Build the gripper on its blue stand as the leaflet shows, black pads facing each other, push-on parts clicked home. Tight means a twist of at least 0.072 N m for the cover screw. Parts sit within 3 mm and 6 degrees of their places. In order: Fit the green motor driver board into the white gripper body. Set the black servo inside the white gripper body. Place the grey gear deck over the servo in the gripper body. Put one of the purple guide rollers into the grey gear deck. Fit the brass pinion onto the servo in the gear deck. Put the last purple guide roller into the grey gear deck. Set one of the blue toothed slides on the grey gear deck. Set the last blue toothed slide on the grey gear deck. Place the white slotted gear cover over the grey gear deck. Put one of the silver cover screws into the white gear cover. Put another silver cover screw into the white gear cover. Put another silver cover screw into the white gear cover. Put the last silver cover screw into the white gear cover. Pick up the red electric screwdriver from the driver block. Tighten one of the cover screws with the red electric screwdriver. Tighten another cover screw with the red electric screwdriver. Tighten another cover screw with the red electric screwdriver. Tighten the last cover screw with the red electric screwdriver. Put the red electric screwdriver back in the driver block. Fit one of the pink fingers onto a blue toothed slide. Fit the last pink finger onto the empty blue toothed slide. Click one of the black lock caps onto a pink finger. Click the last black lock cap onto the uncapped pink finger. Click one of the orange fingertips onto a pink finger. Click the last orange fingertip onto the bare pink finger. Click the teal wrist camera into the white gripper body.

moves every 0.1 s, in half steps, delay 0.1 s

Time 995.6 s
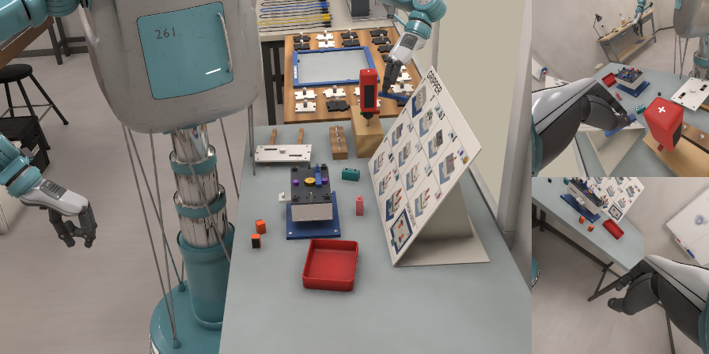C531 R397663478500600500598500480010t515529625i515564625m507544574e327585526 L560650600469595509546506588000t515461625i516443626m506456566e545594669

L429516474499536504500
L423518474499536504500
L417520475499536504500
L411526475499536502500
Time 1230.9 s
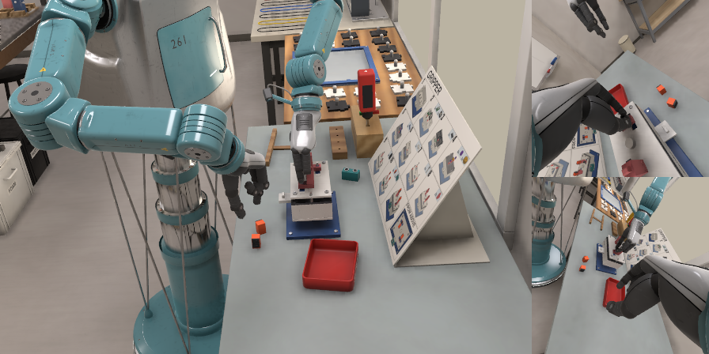C531 R479647473500600501557499582018t515523624i515570625m507544574e401596473 L504667530495600502504498600002t515465625i516442625m507456570e528585614

L501490502
L500492500
L500496500
hold
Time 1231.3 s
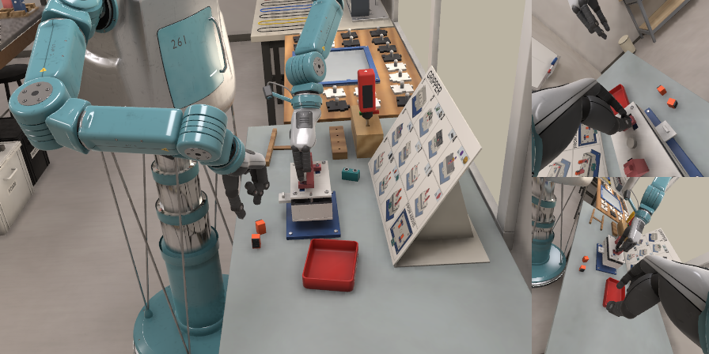C531 R479647473500600501557499582018t515523624i515570625m507544574e401596473 L504666530495600502504498600002t515465625i516441626m507456570e528584614

hold
L500500500499500502500
L501502498499500504500
hold
hold
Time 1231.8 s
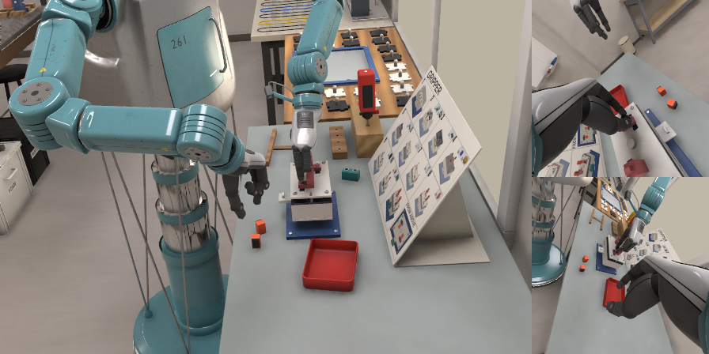C531 R479647473500600501557499582018t515523624i515570625m507544574e401596473 L504666530493600502504498600002t515465625i516441626m507456570e529585615

hold
L500500500501500502500
L500502500t501495499m500500499
L500504500502500501500
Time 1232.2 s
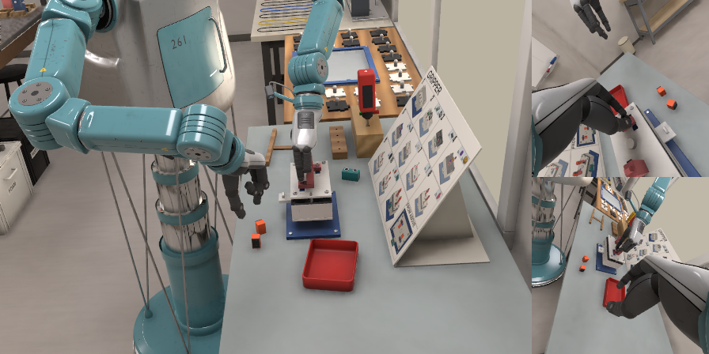C531 R479647473500600501557499582018t515523624i515570625m507544574e401596473 L504666530493600502504498600002t515465625i516441626m507456570e528585614

L500504500
L500504500
L500506500
hold
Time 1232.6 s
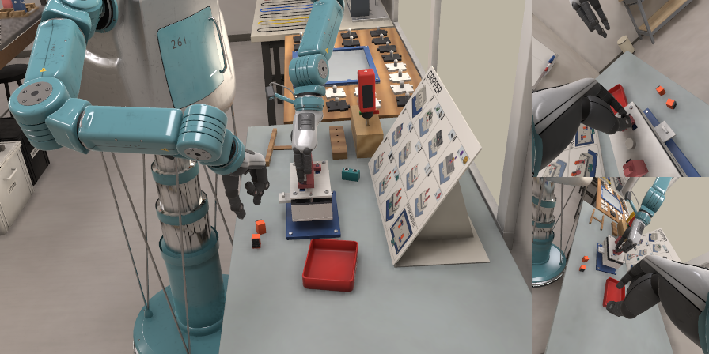C531 R479647473500600501557499582018t515523624i515570625m507544574e401596473 L504667530492600503504497600002t515465625i516441626m507456569e528585614

L500506500
hold
hold
hold
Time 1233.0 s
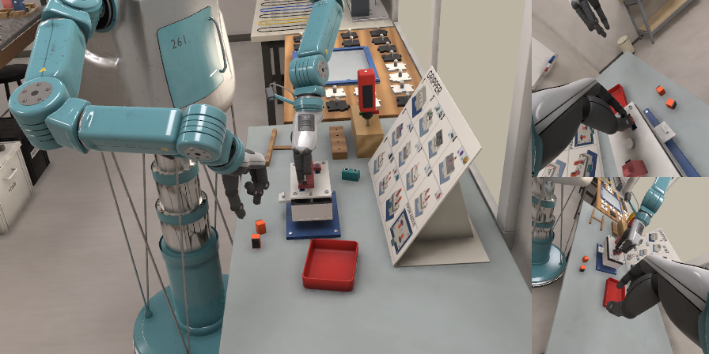C531 R479647473500600501557499582018t515523624i515570625m507544574e401596473 L504667530492600503504497600002t516465625i516442625m507456569e528585614

L500496500e501490498
L500490500
L500492500
hold
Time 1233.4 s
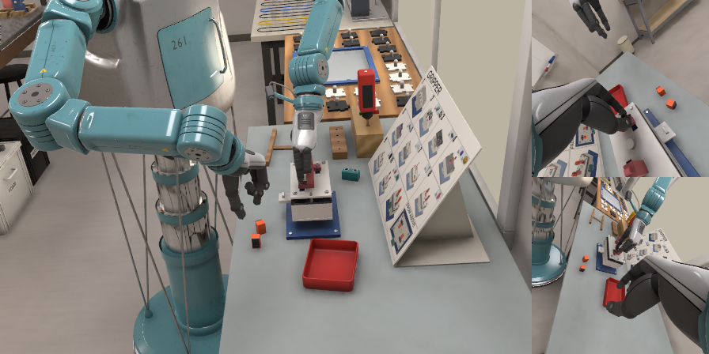C531 R479647473500600501557499582018t515523624i515570625m507544574e401596473 L504666530492600503504497600002t516465625i516441626m507456569e528584613

hold
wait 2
L502502501498500501500
hold
hold
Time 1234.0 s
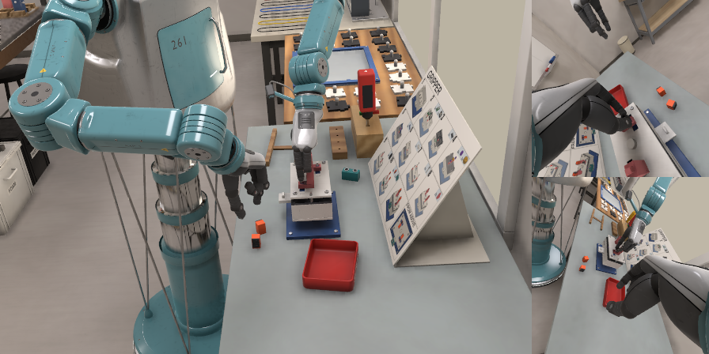C531 R479647473500600501557499582018t515523624i515570625m507544574e401596473 L504666530492600503504498600002t516465625i516441626m507456569e529584614

hold
L499502498
L499502498502500501500
L499504498
L500506500
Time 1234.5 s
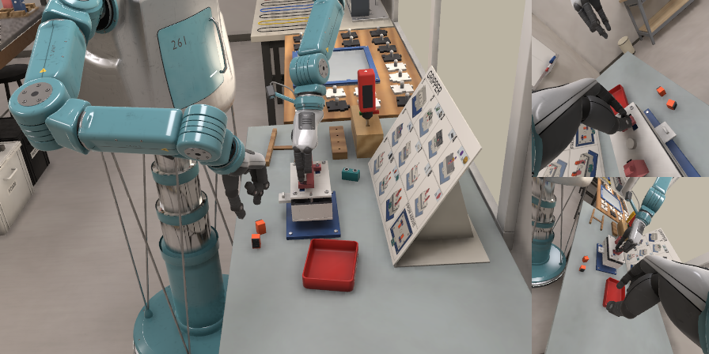C531 R479647473500600501557499582018t515523624i515570625m507544574e401596473 L504667530492600504504497600002t516465625i516441626m507456569e528584613

L500508500
hold
L500504500
hold
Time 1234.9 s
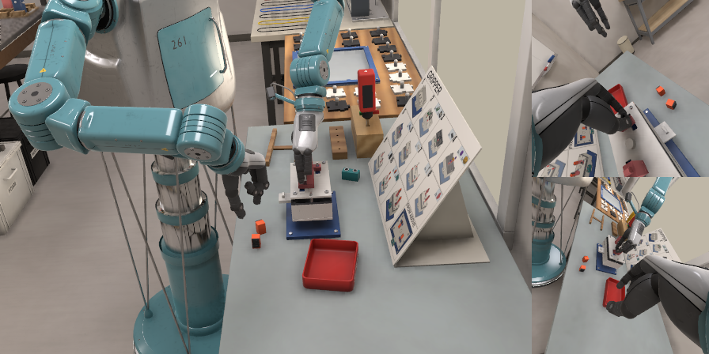C531 R479647473500600501557499582018t515523624i515570625m507544574e401596473 L504667530492600504504497600002t516465625i516441626m507456569e528584613

hold
L501504502
L501500502
L501492502
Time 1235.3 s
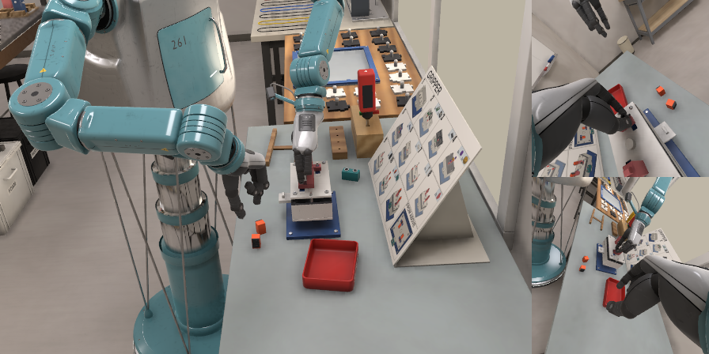C531 R479647473500600501557499582018t515523624i515570625m507544574e401596473 L504667530492600503504497600002t516465625i516441626m507456569e528584613

L500490500
hold
L500498500
hold
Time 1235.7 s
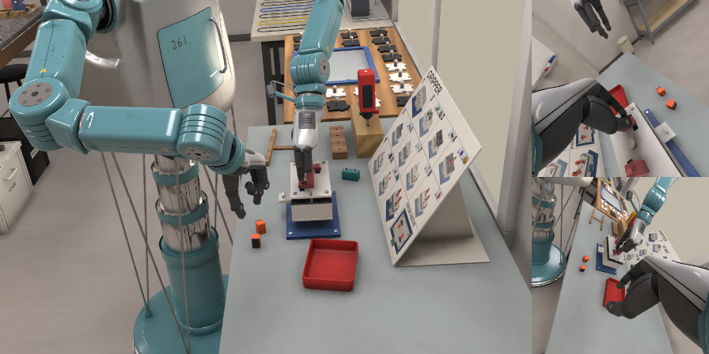C531 R479647473500600501557499582018t515523624i515570625m507544574e401596473 L504666530492600504504497600002t516465625i516441626m507456569e528583613

hold
L501502502
L501504504499500502500
hold
hold
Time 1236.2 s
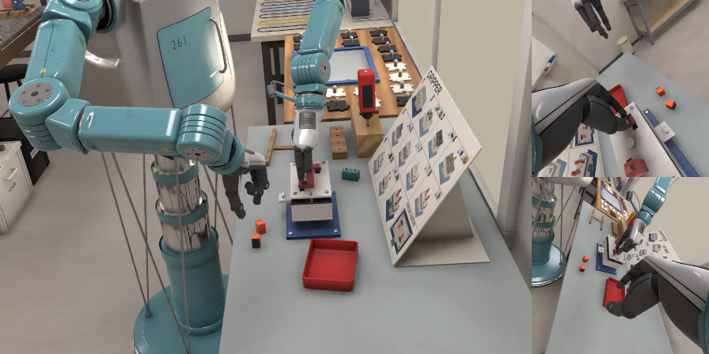C531 R479647473500600501557499582018t515523624i515570625m507544574e401596473 L504666530490599503504497600002t516465625i516441626m507456569e529584614

hold
L500502500
hold
L500504500
hold
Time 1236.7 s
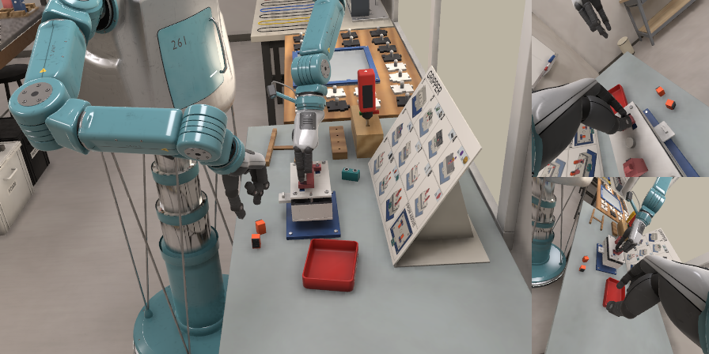C531 R479647473500600501557499582018t515523624i515570625m507544574e401596473 L504667530490599503504497600002t516465625i516441626m507456569e529584614

L500504500
L500504500
L500506500
Lt499495498i501504499
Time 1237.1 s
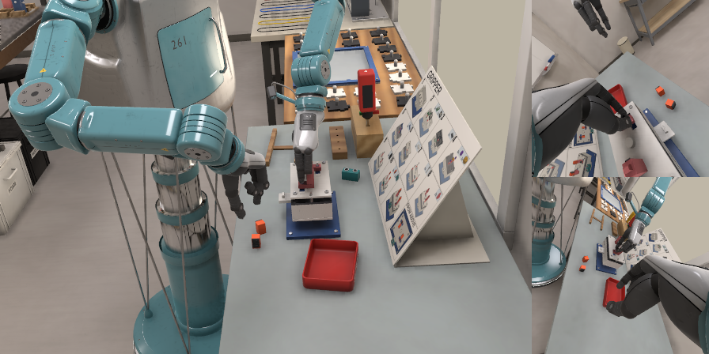C531 R479647473500600501557499582018t515523624i515570625m507544574e401596473 L504667530490599503504497600002t516465625i516442625m507456569e528585614

hold
hold
hold
L501496502
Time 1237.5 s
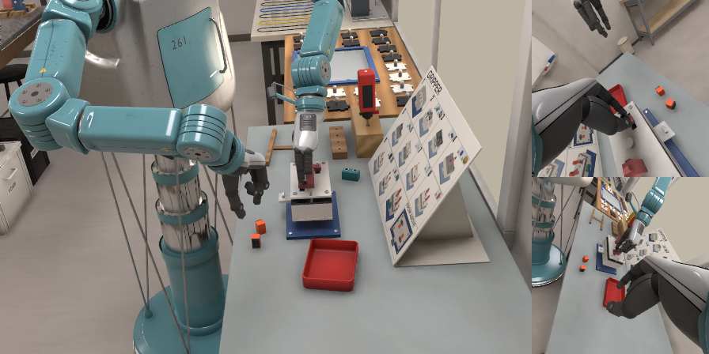C531 R479647473500600501557499582018t515523624i515570625m507544574e401596473 L504667530490599503504497600001t515465624i516441626m507456569e528585614

L501490502
hold
L500496500
hold
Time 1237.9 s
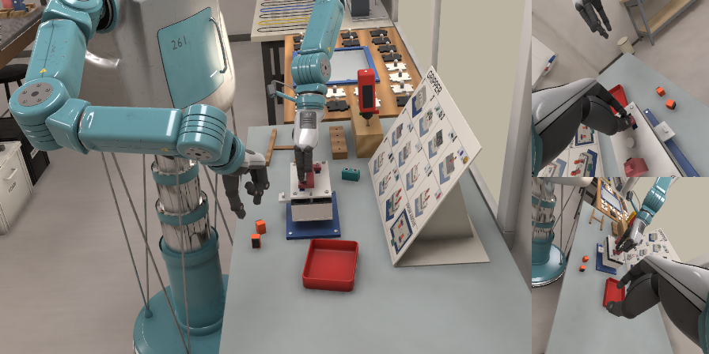C531 R479647473500600501557499582018t515523624i515570625m507544574e401596473 L504666530490599503504497600001t514465624i516441626m507456569e529584614

hold
L500502500498500501500
hold
L500502500498500501500
Lt501496499
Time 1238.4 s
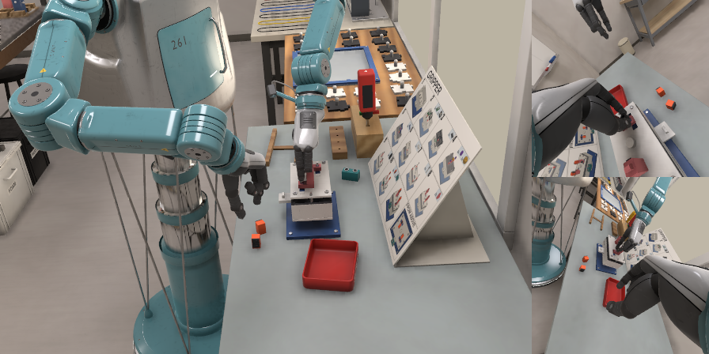C531 R479647473500600501557499582018t515523624i515570625m507544574e401596473 L504666530490599502504498600001t514465624i516441626m507456569e529584615

hold
hold
L500502500498500499500
L500502500496500499500
